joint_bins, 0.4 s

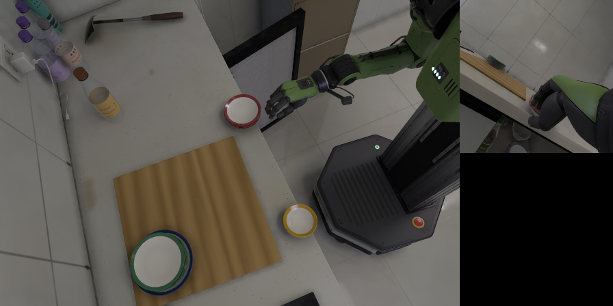R joints -26 13 138 -34 12, 428 -176 435, 66 4 -75, 75 4 66, 22, tips 15 28 124, 23 65 125, 6 66 125, -10 40 66. Torso joints 604. Base. Camera 604 293 1254, -1 -43 -90, -96 27 -11

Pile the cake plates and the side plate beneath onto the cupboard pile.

127 127 125 131 127 59 128 128 128 128 128 128 128 128 128 128 128 128 150 128 128 128
